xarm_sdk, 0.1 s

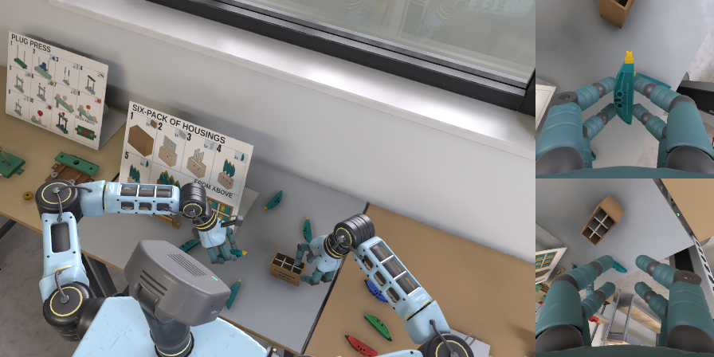R 411 -166 186, 0 40 -92, -78 -58 -25, 24, tips 19 -20 131, 19 20 131, -19 20 131, -19 -20 131. L 429 58 105, 0 -37 -93, -94 -33 13, 16, tips 19 16 130, 19 -17 130, -19 -16 131, -19 16 130. Base. Camera -229 -246 1290, 61 18 -77, 31 -95 2
right.set_servo_cartesian([410.9, -166.2, 185.7, -164.9, 18.1, -48.6])
right.set_gripper_position(181)
right.move_thumb(18.6, -20.0, 131.2)
right.move_index(18.6, 20.0, 131.0)
right.move_middle(-18.6, 20.1, 130.9)
right.move_ring(-18.6, -19.8, 131.0)
left.set_servo_cartesian([429.2, 57.9, 105.3, 172.0, -20.3, -68.0])
left.set_gripper_position(121)
left.move_thumb(18.5, 15.5, 130.1)
left.move_index(18.6, -16.5, 130.2)
left.move_middle(-18.6, -15.7, 130.6)
left.move_ring(-18.6, 15.9, 130.4)
base.move(0.0, 0.0, 0.0)

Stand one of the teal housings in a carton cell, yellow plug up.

right.set_servo_cartesian([414.5, -96.0, 205.9, -168.8, 34.3, -70.0])
right.move_thumb(18.6, -19.9, 131.3)
right.move_index(18.6, 19.9, 131.1)
right.move_middle(-18.6, 20.1, 131.0)
left.set_servo_cartesian([424.1, 21.7, 140.7, 175.7, -38.4, -82.9])
left.set_gripper_position(9)
left.move_thumb(18.5, 8.8, 127.8)
left.move_index(18.6, -5.2, 126.0)
left.move_middle(-18.6, -4.1, 126.3)
left.move_ring(-18.6, 3.8, 125.9)
base.move(0.0, 0.2, 0.0)
